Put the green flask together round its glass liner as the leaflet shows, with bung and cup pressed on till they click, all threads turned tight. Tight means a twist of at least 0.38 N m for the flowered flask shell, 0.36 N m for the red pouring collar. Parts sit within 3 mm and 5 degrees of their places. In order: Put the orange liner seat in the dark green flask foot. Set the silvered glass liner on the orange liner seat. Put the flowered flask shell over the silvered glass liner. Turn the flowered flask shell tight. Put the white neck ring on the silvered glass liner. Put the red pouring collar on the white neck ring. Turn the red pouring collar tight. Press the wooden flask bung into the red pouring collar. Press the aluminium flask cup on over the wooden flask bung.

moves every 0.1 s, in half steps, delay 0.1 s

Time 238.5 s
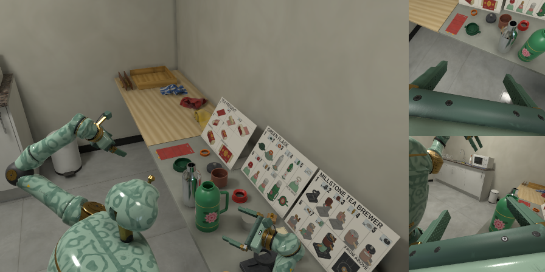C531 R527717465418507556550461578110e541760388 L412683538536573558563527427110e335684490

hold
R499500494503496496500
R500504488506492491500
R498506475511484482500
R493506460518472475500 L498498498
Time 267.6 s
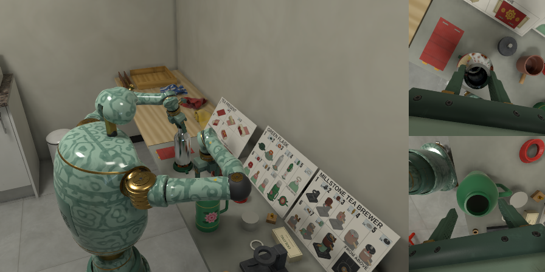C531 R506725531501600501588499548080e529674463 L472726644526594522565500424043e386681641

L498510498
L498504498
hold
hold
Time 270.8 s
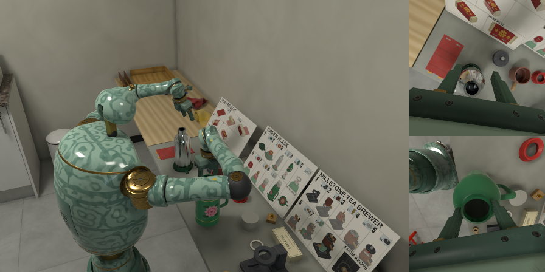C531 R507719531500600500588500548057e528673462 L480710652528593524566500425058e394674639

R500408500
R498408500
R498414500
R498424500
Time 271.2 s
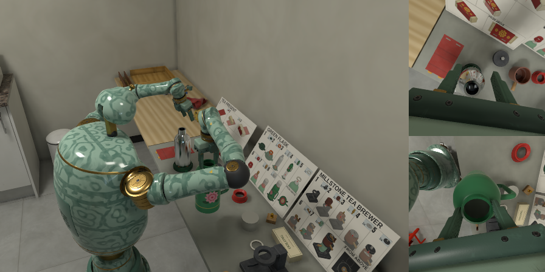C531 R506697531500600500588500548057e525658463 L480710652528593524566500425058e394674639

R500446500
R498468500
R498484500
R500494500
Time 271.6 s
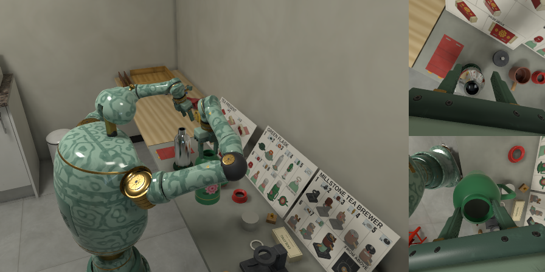C531 R506689531500600501588500548057e524654463 L480710652528593524566500425058e394674639

hold
hold
B500501500
B502506500
B505515500
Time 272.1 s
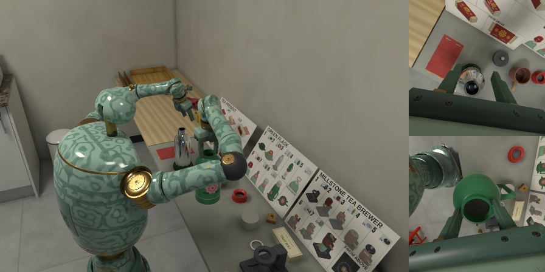C531 R506689531500600501588500548057e524654463 L480710652528593524566500425058e394674639

B508526500
B511537499
B514546499
B516552499
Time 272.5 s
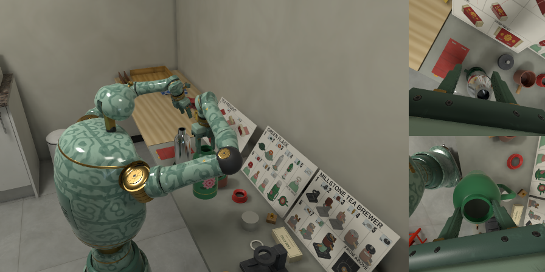C531 R503689541500600501588500548057e520654474 L476710663528593524566500425058e390674650

B518557499
B519561499
B519561499
B518560499
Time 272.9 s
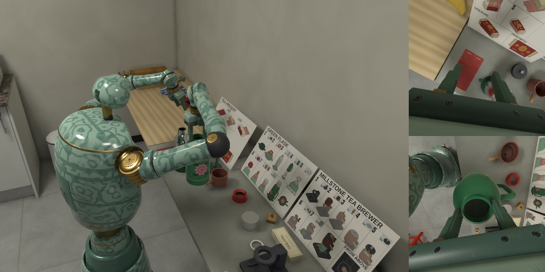C531 R492689569500600501588500548057e508654505 L466710690528593524566500425058e379674681

B517557499
B515551499
B513543500
B511534500
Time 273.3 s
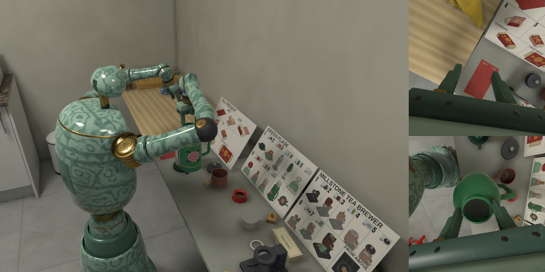C531 R484689592500600501588500548057e500654526 L458711714528593524565500424058e371674703

B508524500
B504513500
hold
hold
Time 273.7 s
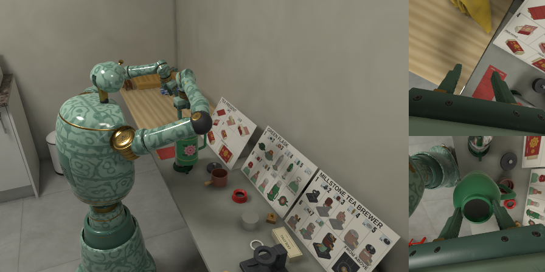C531 R481689601500600500588500548057e497654533 L455711723528593524565500424058e369674710

hold
hold
hold
hold
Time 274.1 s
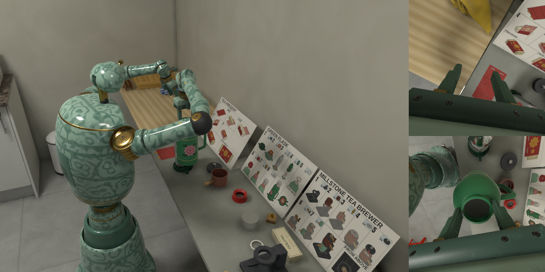C531 R481689601500600501588500548057e497654533 L455711722528593524565500424058e369674710

hold
R498484500500492500500
R498466502500484500500
R497440508500472500500
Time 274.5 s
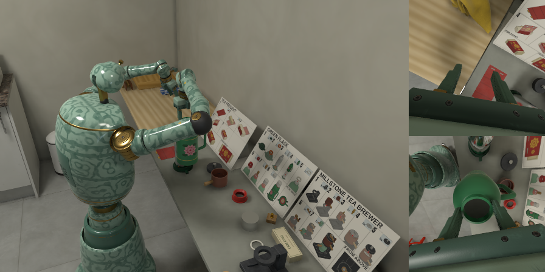C531 R481688601500600501587500550057e497653533 L455710722528593524565500424058e369674710

R495420517500460498500
R490414535500454498500
R485418552502450498500
R482432570502448498500
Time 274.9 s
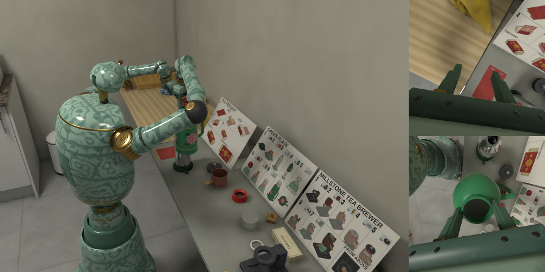C531 R479670606499600500566500575057e489638541 L455710722528593524565500424058e369674710

R482448582500450498500
R479466590500450498500
R478482596502448498500
R480500592502452498500
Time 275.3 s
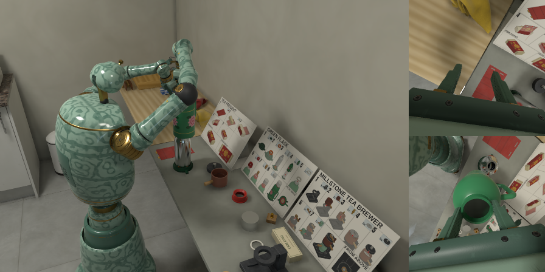C531 R476660622500600500536500593057e481632555 L455710722528593524565500424058e369674710

R482512584500456500500
R486518558500466500500
R492518533502478498500
R496512511
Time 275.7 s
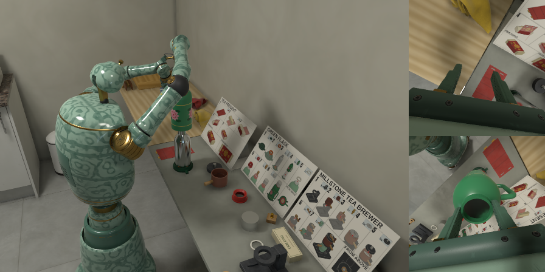C531 R472662640500600500505500600057e473632572 L455711722528593524565500424058e369674710

R498502500500498500500
hold
hold
hold
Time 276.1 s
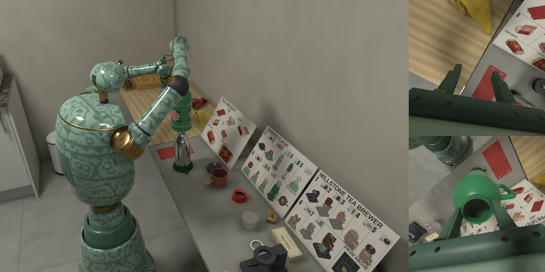C531 R472664642500600501500499600057e473633573 L455710722528593524565500424058e369674710

hold
R500510498
R500526500
R500550500
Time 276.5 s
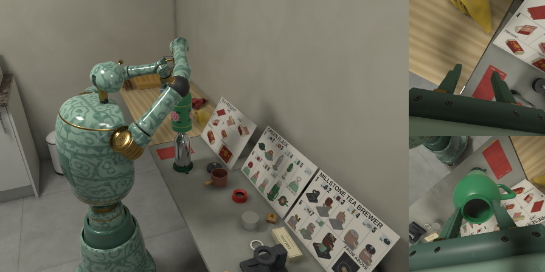C531 R472666642500600501500499600057e474633573 L455710722528593524565500424058e369674710

R500572500
R500586498e545556497
R498592498
R498594498
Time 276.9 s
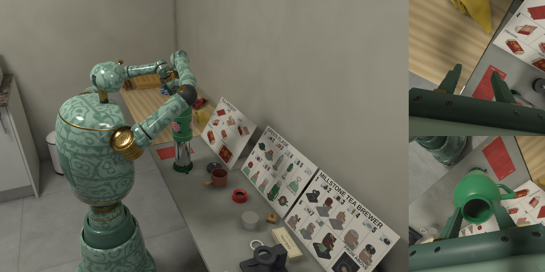C531 R472683642501600501500499600057e482642572 L455710722528593524565500424058e369674710

R498594498
R498594498
R498594500
R498588500
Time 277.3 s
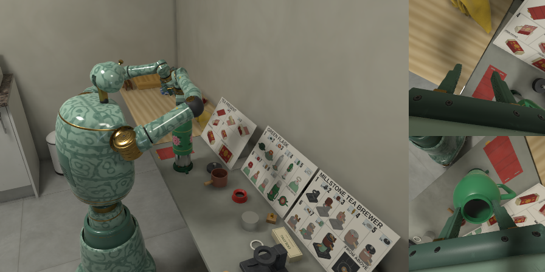C531 R472705642500600501500499600057e489655572 L455710722528593524565500424058e369674710

R498578498
R498556498
R498532498
R498514498
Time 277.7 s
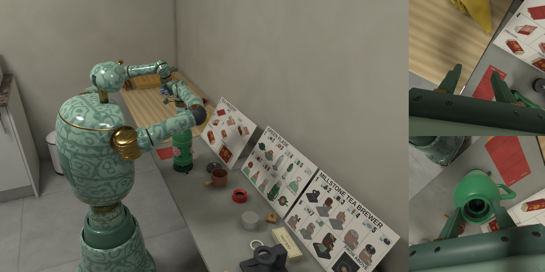C531 R472720642500600501500499600057e492665573 L455710722528593524565500424058e369674710

hold
hold
hold
R500504500
R498512502
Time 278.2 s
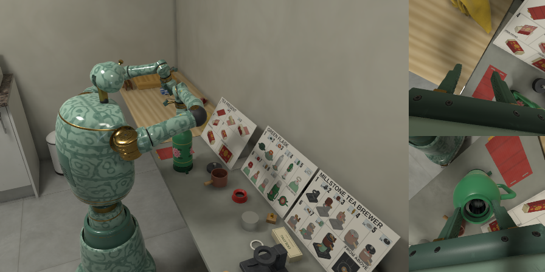C531 R472722642500600500500500600057e493667573 L455710722528593524565500424058e369674710

R498516500
R498514500
R498508498
hold
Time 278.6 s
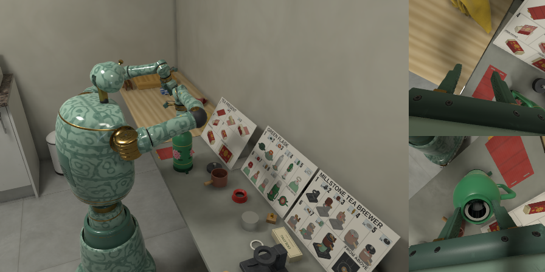C531 R472725642500600501500499600057e493668573 L455710722528593524565500424058e369674710

hold
R500506500500516500500
R500508500500536500500
R500508500500566500500e504524501
